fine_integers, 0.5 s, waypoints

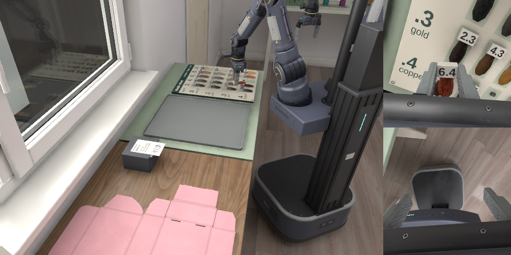R 361 -109 241, 0 0 -100, 0 -100 0, 110. L 320 330 69, -1 1 -100, 97 -25 -1, 29. Base. Camera -992 1068 815, 77 -29 -58, -35 -94 0
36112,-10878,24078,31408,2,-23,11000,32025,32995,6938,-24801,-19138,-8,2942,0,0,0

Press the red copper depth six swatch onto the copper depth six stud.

36117,-10850,24094,31419,-1,-29,11000,40405,23444,5338,-27642,-14985,25,1956,25,-18,-6
